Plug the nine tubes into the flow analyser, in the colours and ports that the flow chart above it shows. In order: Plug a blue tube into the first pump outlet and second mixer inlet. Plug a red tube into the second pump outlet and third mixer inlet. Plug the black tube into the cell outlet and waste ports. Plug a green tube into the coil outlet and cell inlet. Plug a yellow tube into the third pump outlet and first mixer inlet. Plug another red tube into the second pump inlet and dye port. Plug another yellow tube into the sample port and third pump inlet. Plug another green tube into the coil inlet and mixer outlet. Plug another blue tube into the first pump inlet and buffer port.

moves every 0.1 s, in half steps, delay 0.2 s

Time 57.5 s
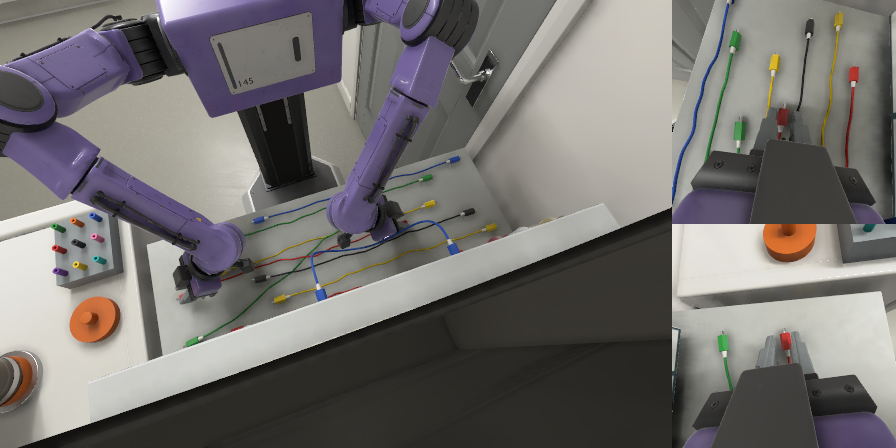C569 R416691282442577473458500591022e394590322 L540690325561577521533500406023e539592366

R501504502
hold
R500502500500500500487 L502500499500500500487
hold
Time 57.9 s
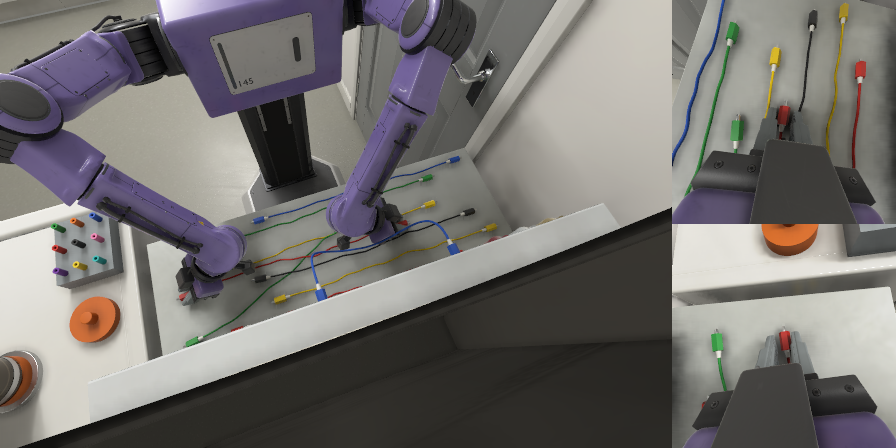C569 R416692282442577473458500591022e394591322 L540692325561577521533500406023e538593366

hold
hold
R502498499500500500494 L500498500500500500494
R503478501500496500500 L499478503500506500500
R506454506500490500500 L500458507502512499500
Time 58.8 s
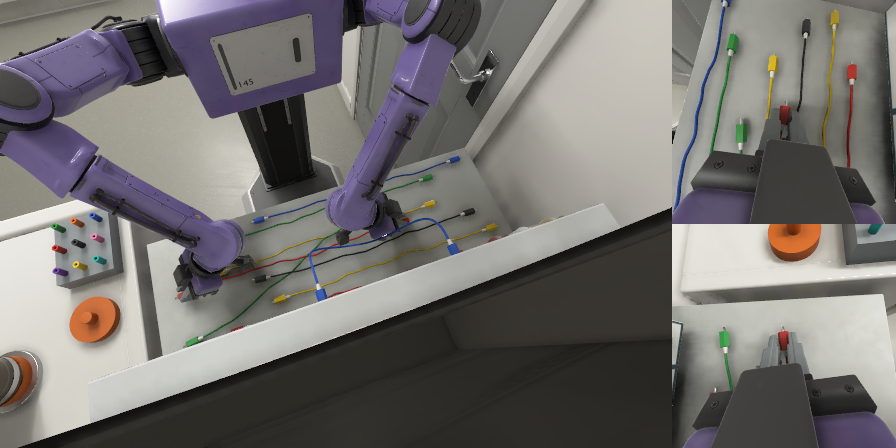C569 R417685284445577468451500587014e391584326 L540686327563576516524501403015e540585370

R554460560501458502500 L488470552508546497500e495444541
R557460554501458502500 L483458541508546497500e494442546
R562456542500458500500 L478440526508546497500
R565452532500458500500 L474426512507546496500
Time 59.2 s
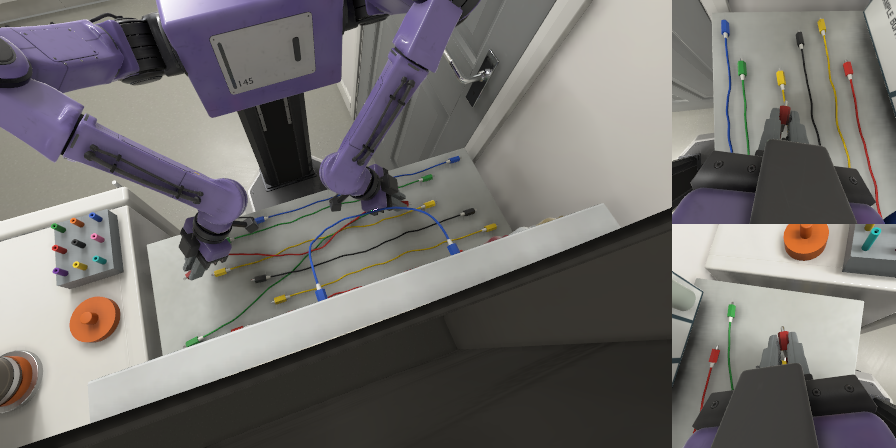C569 R425677294453577456431500573014e391576331 L539681336566575502498504400015e540575377

R568446518500458500500 L472410494507546496500
R571444507500456500500 L471402480507546496500
R572440495502456499500 L471396469505544497500
R574438486500456500500 L470394460505544497500
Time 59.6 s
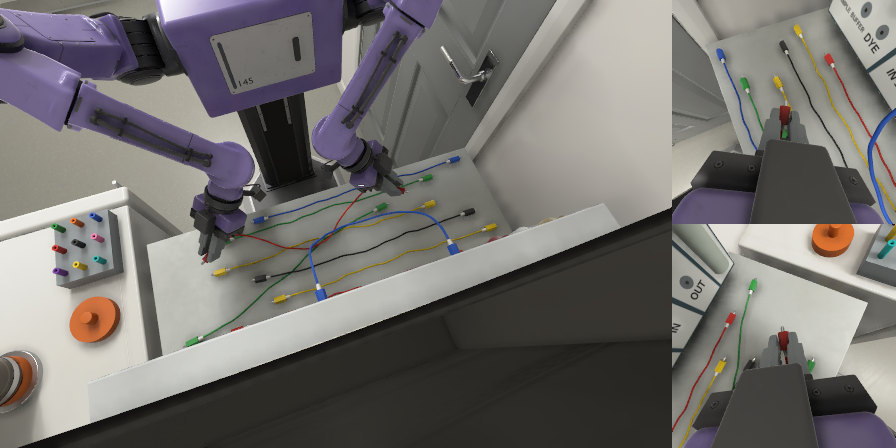C569 R437669300466577446415500553014e392571336 L534668338566574486471508405015e539565388

R574436479500458500500 L471396450505546497500
R576436474500458500500 L474402441507546496500
R576434466499458498500 L482412433507546496500
R577434461499456498500 L487422428505546497500
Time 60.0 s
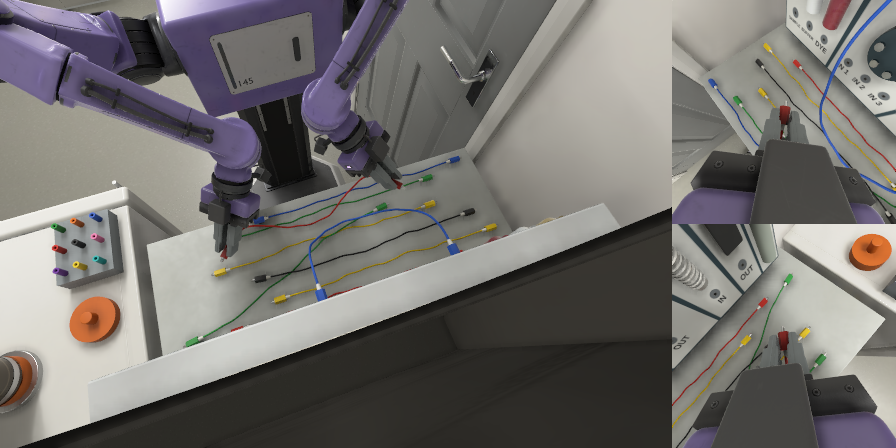C569 R449658298481577439405500530014e391568340 L529650331561573471447512416015e540559399

R576434455499456498500 L495436421505546497500
R576434452500456500500 L503450415505546497500
R577434449500456500500 L515466410505546497500
R576436445500456500500 L523478405505546497500
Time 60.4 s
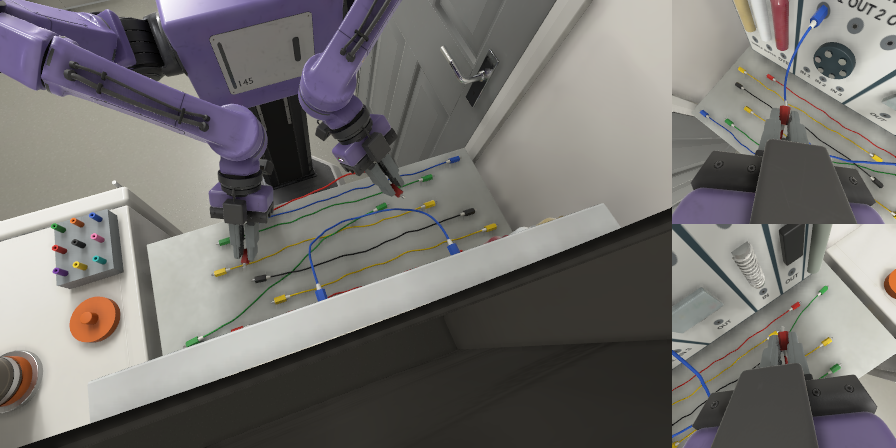C569 R462647291497577436400500505014e390568340 L527637318553574458426516434014e543559402

R573444435499458498500 L531490400505544497500
R565452431499460498500 L533496399505542497500
R551470430499470498500 L530500408503532498500
R536482437500480500500 L526502425502522499500
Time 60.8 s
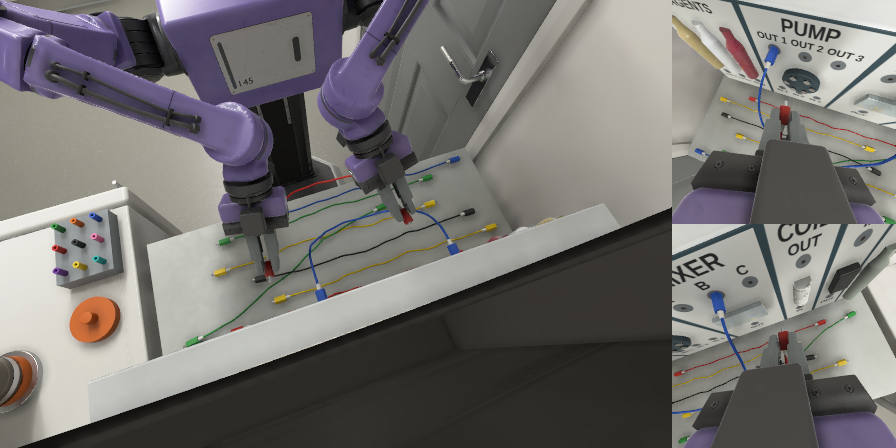C569 R475636281513577437402500479014e391570337 L531633302542575448412519456014e549564397

R519494459500490500500 L515502453
hold
hold
R498498501
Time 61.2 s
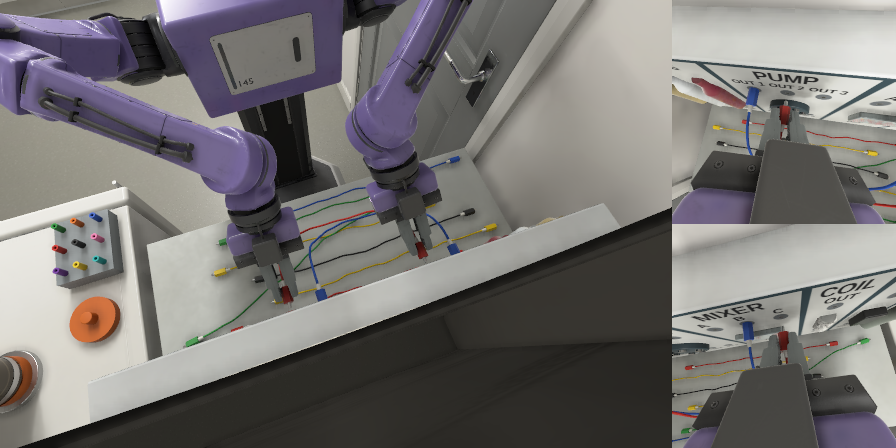C569 R481633271520577440405500468014e393573334 L535633290536575445407521468014e551568393

hold
hold
hold
hold
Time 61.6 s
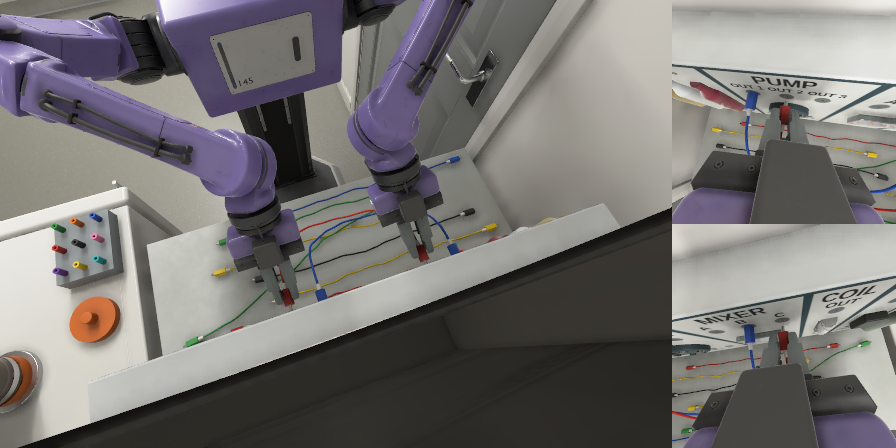C569 R481633271521577440405500468014e393573334 L535633290536575444407521468014e551568393

hold
L501498497
L503498493503500501500
L506500487
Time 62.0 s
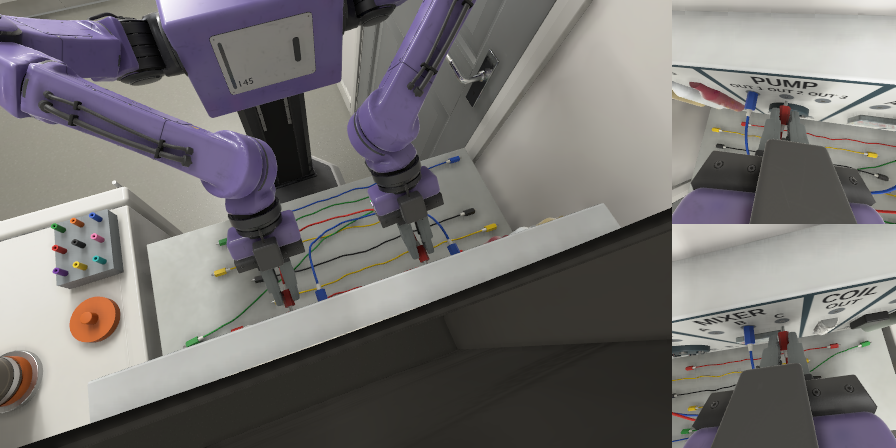C569 R481633271521577440405500468014e393573334 L535633290536575444407521468014e551568393

L507500481500500500500
L510502475
L513502468494502499500
L517502459493502497500
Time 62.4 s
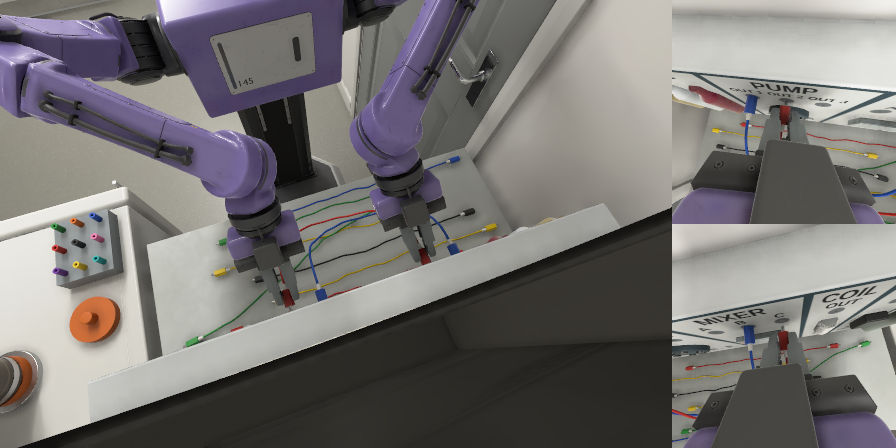C569 R481633271521577440405500468014e393573334 L536633288536576445407521468015e551569391

L520504449
L521504451
hold
hold
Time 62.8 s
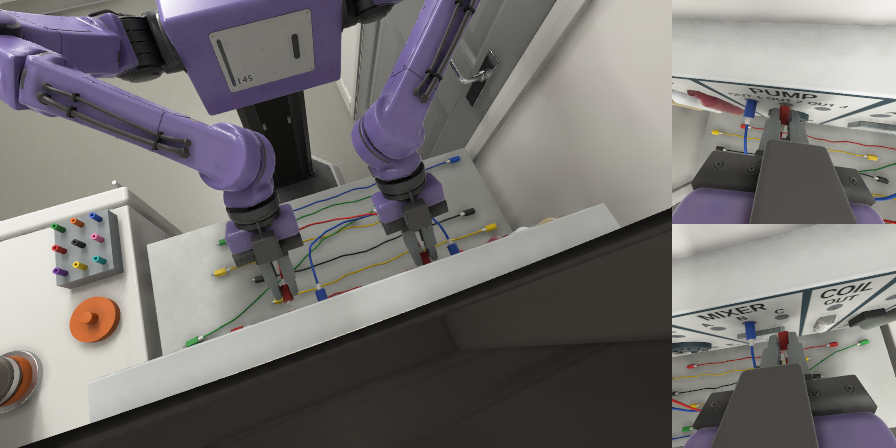C569 R481632273521576439405500468014e393573334 L537633286535576445407521469015e550571388

L518506465492502498500
hold
hold
hold
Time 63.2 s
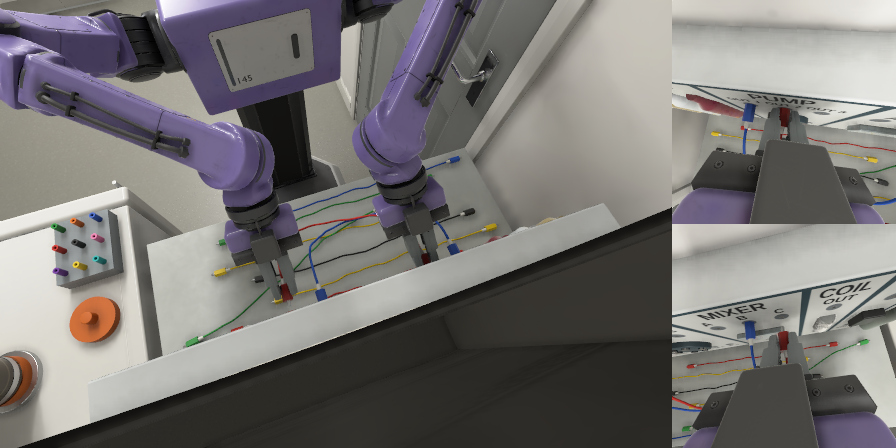C569 R481632273521576439405500468014e393573334 L537633286535576445407521469015e551571388

hold
L511504479496500498500
L503502493500500500500
L502500499
L499500503
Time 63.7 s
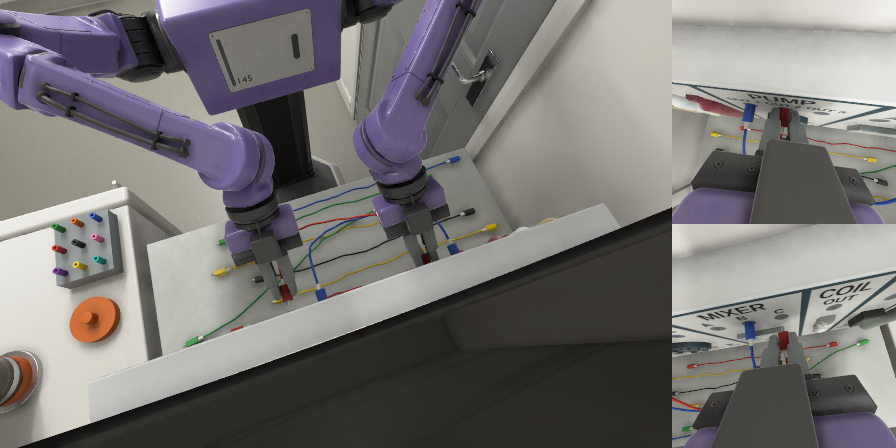C569 R481632272521577439405500468014e393573334 L537633286535576445407520469015e551571389

L499500503500500500500
L498500501500500500511
R501500497500498500500
R503500493
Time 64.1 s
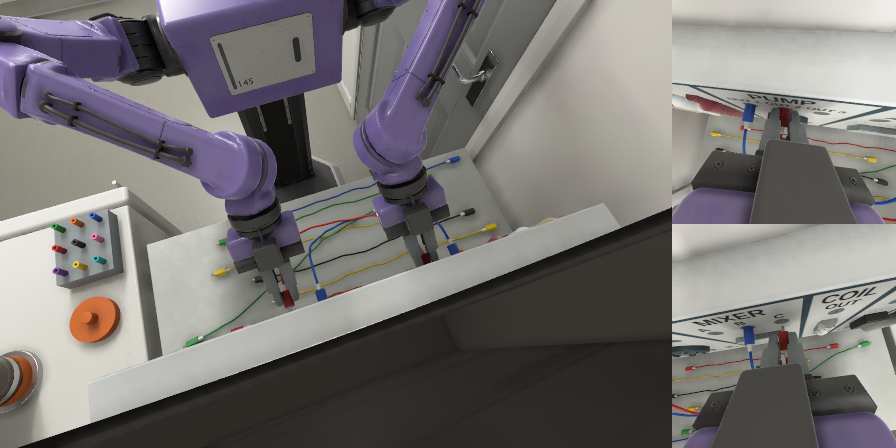C569 R481633271521577440405500468014e393573334 L537633286535576445407520469020e551570390

R503500486
R504500481500498500500
R506502472 L499498503
R509504469497498499500 L498496504
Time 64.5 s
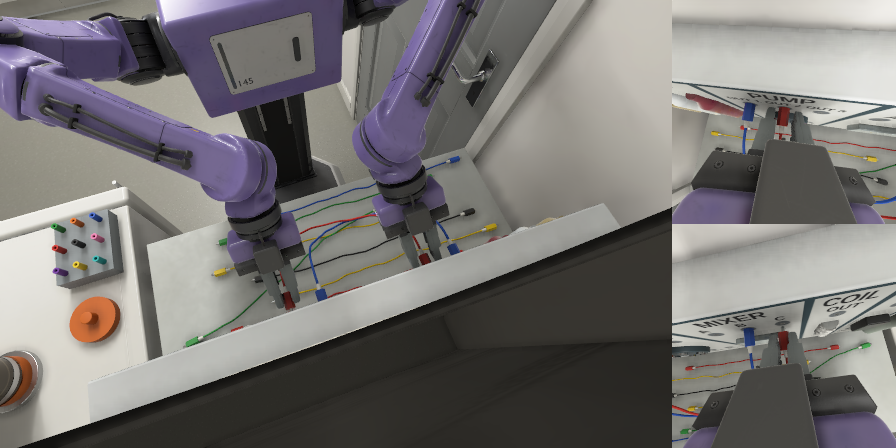C569 R482633269521577440406500467014e394574333 L537633286535576445407520469026e551570390

R510504460494500499500 L494488513
R512506452493500497500 L489480521
R511506453 L485472528
R509506459493500497500 L481470531
